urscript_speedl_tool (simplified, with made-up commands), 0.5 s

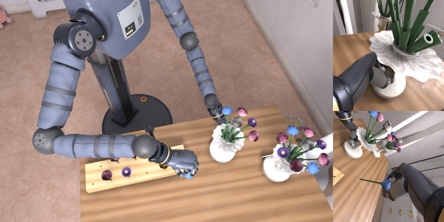R 69 833 233, 23 90 -36, 96 -15 24, 20, tips 15 22 124, 15 67 125, 7 45 63, -10 43 56, -22 42 51. L 261 1053 417, -20 64 -74, -97 0 26, 9, tips 15 -28 124, 16 -60 125, 7 -46 62, -10 -43 56, -22 -42 51. Base. Camera 1095, -1 86 50, 100 1 0

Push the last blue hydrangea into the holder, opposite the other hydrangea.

right: speedl(in_tool([-0.008, 0.223, -0.032, -0.45, 0.18, -0.52]), a=5)
right: rq_move(243)
right: set_thumb([0.003, 0.000, 0.001])
right: set_index([0.000, 0.000, 0.000])
right: set_middle([0.000, 0.000, 0.000])
right: set_ring([0.000, 0.000, 0.000])
right: set_little([0.000, 0.000, 0.000])
left: speedl(in_tool([0.000, 0.000, 0.000, 0.00, 0.00, 0.00]), a=5)
left: rq_move(255)
left: set_thumb([0.000, 0.000, 0.000])
left: set_index([0.000, 0.000, 0.000])
left: set_middle([0.000, 0.000, 0.000])
left: set_ring([0.000, 0.000, 0.000])
left: set_little([0.000, 0.000, 0.000])
set_base([0.000, 0.000, 0.000])
